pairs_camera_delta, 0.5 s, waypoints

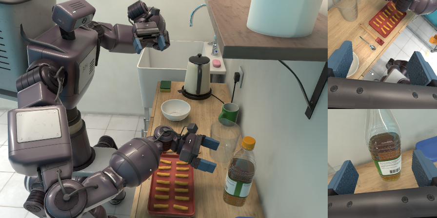R 161 154 797, 94 32 -11, -28 55 -79, 94. L -51 -246 971, 32 92 -21, -88 21 -43, 94. Camera 761, 0 -82 -57

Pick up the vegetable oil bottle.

R: position x=+55 y=+65 z=+21 rotation rx=+0.1 ry=-0.4 rz=-0.2 | L: position x=+0 y=+0 z=+0
